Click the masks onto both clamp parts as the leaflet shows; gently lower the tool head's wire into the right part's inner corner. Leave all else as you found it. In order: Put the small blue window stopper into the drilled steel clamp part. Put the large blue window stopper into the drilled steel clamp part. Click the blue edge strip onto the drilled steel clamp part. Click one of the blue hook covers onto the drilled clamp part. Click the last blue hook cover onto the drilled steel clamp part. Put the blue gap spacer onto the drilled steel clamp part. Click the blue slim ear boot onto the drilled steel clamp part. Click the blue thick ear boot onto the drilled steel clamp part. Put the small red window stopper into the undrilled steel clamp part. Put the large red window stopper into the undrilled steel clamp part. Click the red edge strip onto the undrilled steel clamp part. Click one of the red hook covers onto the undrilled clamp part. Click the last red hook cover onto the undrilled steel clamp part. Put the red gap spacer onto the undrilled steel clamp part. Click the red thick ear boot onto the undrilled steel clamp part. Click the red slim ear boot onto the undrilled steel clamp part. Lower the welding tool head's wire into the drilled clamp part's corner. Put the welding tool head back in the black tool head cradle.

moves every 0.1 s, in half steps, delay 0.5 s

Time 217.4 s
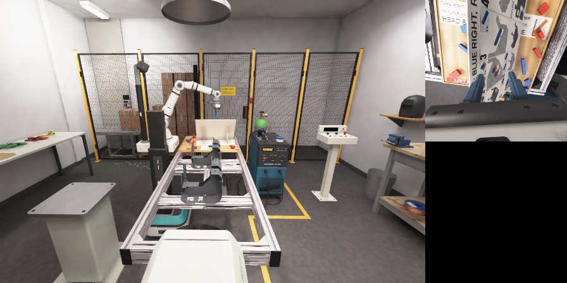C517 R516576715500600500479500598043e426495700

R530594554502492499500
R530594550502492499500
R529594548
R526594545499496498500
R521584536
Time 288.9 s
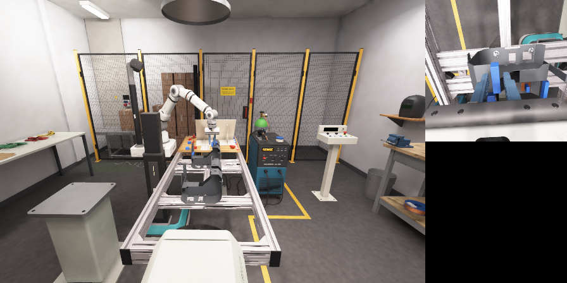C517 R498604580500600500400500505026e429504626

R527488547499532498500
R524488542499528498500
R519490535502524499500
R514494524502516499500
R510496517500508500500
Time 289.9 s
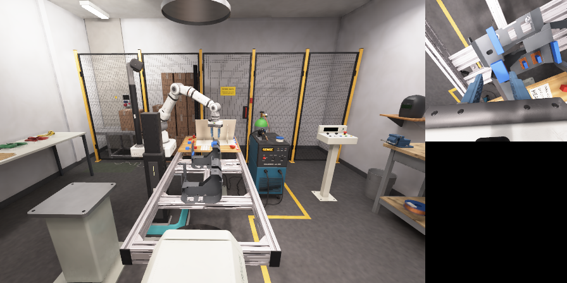C517 R506594595500600500409500542047e428501634

B506500500
B515500500
B525500500
B535500500
B544500500
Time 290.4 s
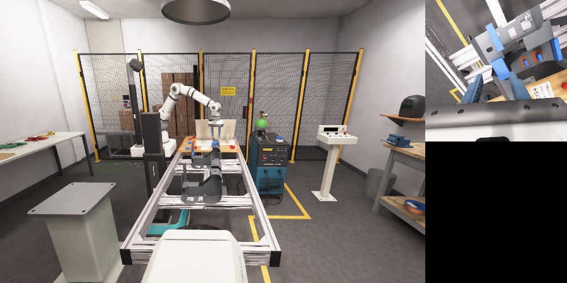C517 R506594595500600500409500542047e429501634

B550500500
B554500501
B556500501
B556500501
B553500501
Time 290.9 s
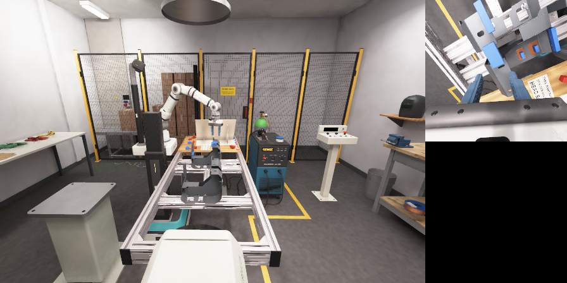C517 R507594609500600500409500542047e429501649

B548500501
B540500501
B531500501
B520500501
B509500501
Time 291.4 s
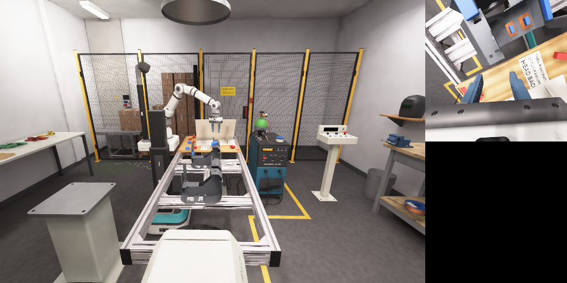C517 R508594638500600500409500542047e431501677

hold
hold
hold
hold
hold
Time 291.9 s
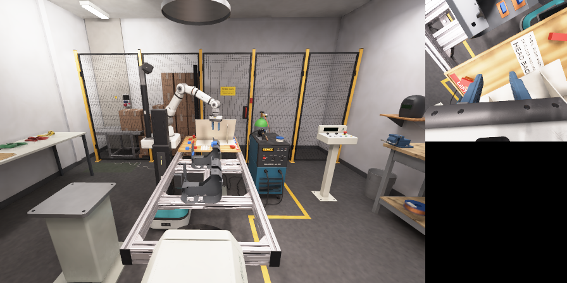C517 R509594652500600500409500542047e431501691

hold
hold
hold
R504492509 B500500500
R508482521500504500500
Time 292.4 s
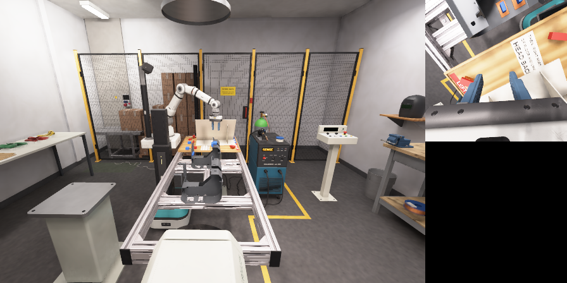C517 R509594652500600500409500542047e431501691

R514468540500514500500
R518460553500524500500
R523458558500530500500
R522460556500536500500
R520462552502538499500
R520464552502538499500
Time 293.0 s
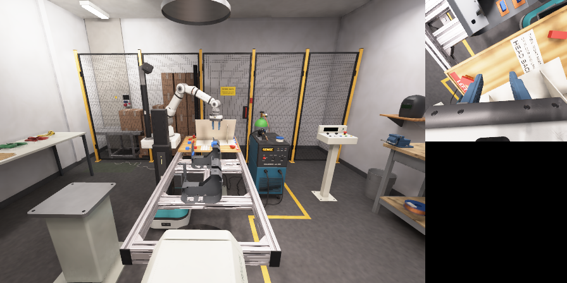C517 R510592654500600500410500544047e431500693

R521464554502538499500
R522466556500538500500
R523468558500538500500
R523472558502538499500
R525476557502540499500
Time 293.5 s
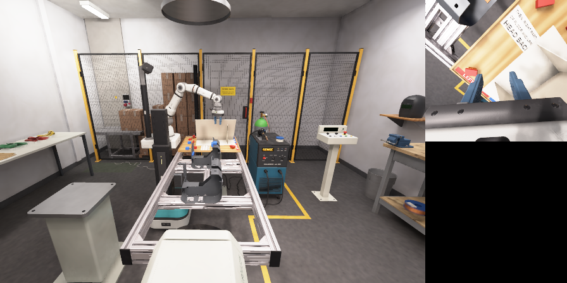C517 R515581669500600500428500569047e430498700

R525478559502540499500
R526484561500538500500
R524488561500538500500
R526494561502538499500
R529500562502538499500
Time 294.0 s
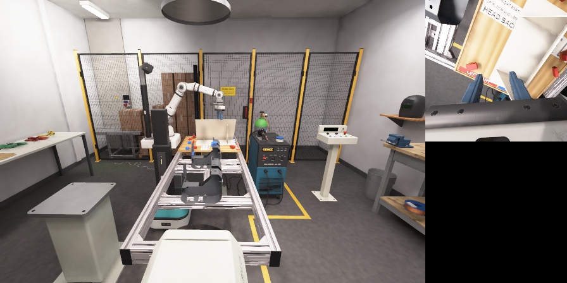C517 R521573683500600500456500590047e432498705

R529508562502538499500
R528516560500538500500
R528524555500538500500
R530528554502538499500
R528534551502538499500
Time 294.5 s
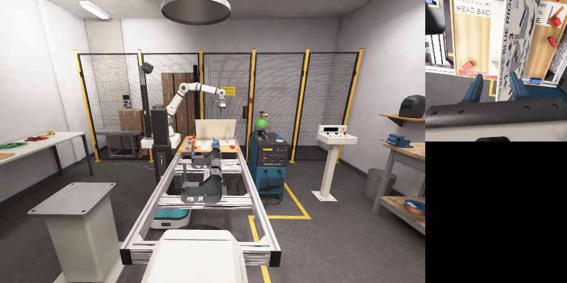C517 R528570699500600500489500599047e436500711

R526538550502538499500
R527542547502538499500
R528542545502538499500
R527546543500538500500
R526546541500538500500
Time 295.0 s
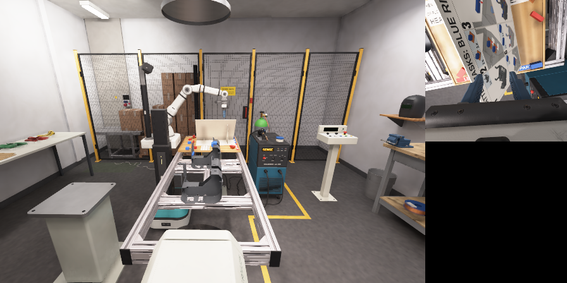C517 R535575714500600500524500597047e443505716

R526548541502538499500
R527548538501540497500
R526550536500540500500
R526550536500538500500
R526552536502538499500
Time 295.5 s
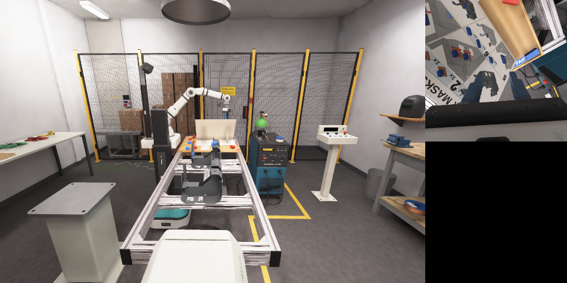C517 R542587726500600500556501583047e451512721

R528550536501538497500
R528550536500538500500
R530550535500538500500
R531552534502538499500
R531550532502538499500
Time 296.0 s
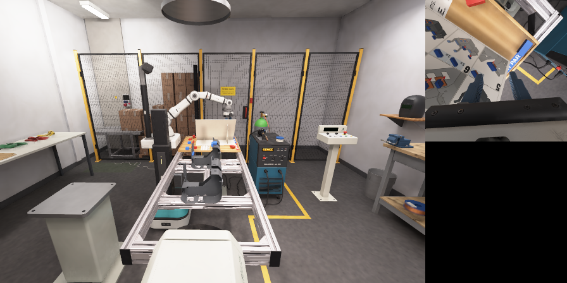C517 R548600736500600500581501559047e459522726

R531550534500538500500
R533554533500536500500
R532558531501528497500
R526556527501518497500
R517544517
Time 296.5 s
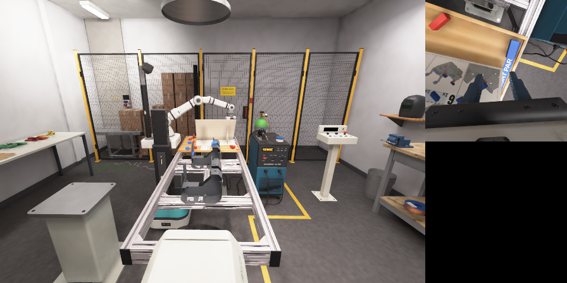C517 R556613745500600500596500527047e467535731

R508530507500502500500
R503514501
hold
hold
R499508498
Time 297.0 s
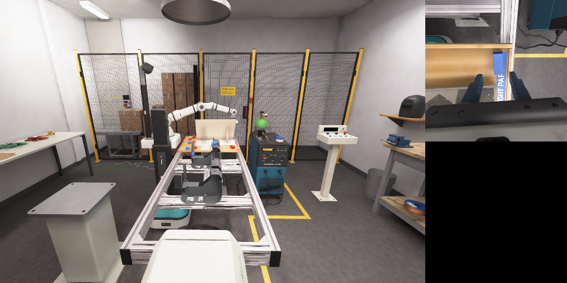C517 R563627753500600500600500502047e474552735

R499516498
R499532498
R500540500500498500500
R500542500
R500534500
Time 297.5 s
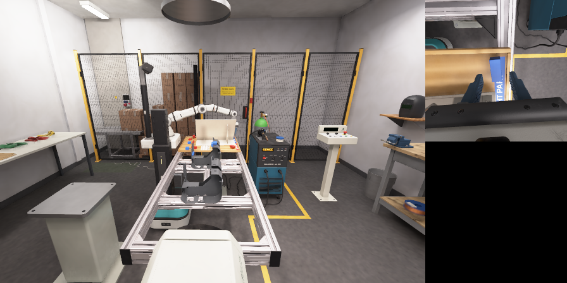C517 R564630753500600500600500502047e474554735

R500524500
R500514500
hold
R500502500
R500500500499500498460
